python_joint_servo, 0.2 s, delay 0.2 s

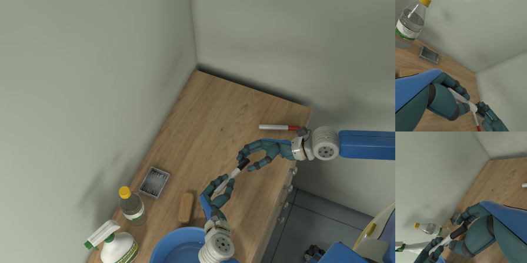R joints 3 28 -36 101 45 -19 90, 500 -4 973, 18 98 -9, 84 -20 -50, 37, tips 15 24 124, 25 76 124, 7 77 125. L joints -5 21 -17 99 74 -35 51, 504 71 971, 14 -99 -8, -86 -16 49, 4, tips 14 -37 123, 25 -55 126, 6 -57 126. Torso joints 787. Base. Camera 119 457 2247, 38 -30 -87, -71 -70 -7
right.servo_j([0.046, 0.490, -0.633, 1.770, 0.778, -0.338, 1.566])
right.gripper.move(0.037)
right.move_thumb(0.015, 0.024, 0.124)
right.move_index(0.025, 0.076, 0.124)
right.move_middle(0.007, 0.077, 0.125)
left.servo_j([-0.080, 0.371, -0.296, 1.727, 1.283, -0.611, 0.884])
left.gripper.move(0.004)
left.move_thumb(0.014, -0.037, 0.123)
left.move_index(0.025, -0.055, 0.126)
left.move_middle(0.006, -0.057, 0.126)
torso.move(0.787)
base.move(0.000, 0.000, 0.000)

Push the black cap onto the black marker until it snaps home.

right.servo_j([0.064, 0.609, -0.661, 1.779, 0.893, -0.272, 1.545])
right.gripper.move(0.033)
right.move_index(0.024, 0.071, 0.125)
right.move_middle(0.007, 0.071, 0.126)
left.gripper.move(0.000)
left.move_thumb(0.017, -0.057, 0.116)
left.move_index(0.021, -0.043, 0.121)
left.move_middle(0.006, -0.046, 0.121)
